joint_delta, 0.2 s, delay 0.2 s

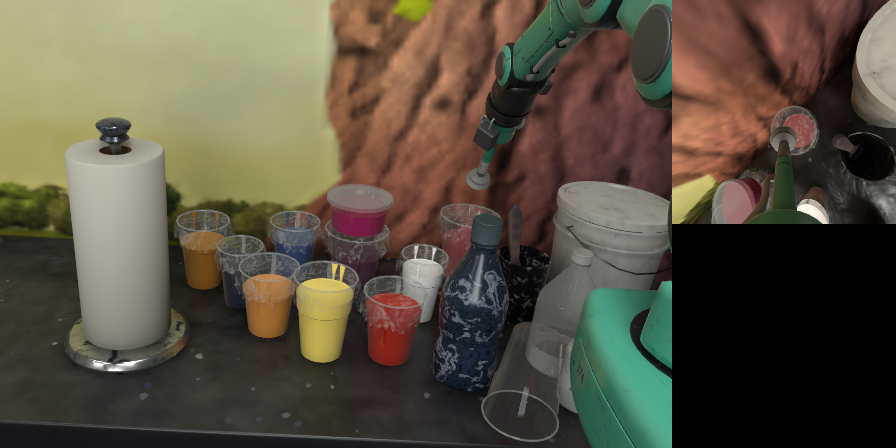R joints 88 54 9 59 -2 26 -134, 75 -718 208, 0 -53 -84, -72 58 -37, 40. Torso joints 854. Camera 363 390 595, -3 -91 -40, -100 0 7

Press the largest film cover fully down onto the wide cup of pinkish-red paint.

R501416518578503509497500
